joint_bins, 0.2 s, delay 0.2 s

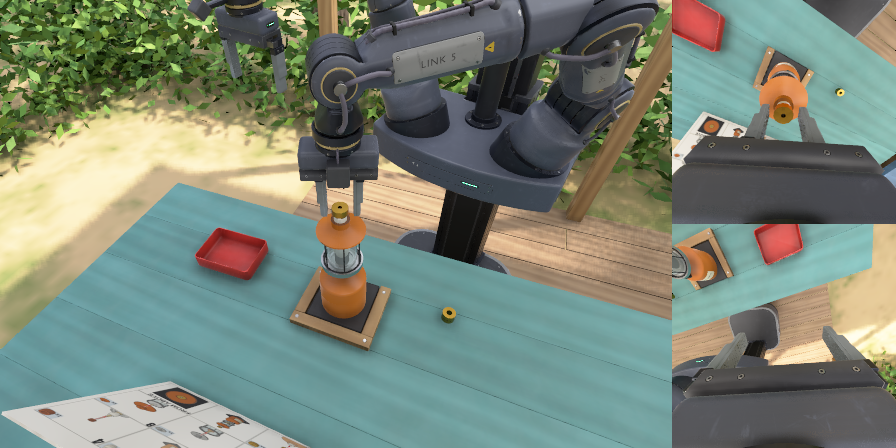R joints -11 6 -18 93 -18 80 -4, 401 -330 371, 0 0 -100, 0 -100 0, 110. L joints -20 54 24 63 -36 81 -98, 531 -45 279, 0 0 -100, -57 82 0, 42. Torso joints 541. Base. Camera 894 230 710, -55 -43 -72, -59 81 -4

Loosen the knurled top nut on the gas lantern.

128 128 128 128 128 128 128 255 128 128 128 128 128 128 128 1 128 128 128 128
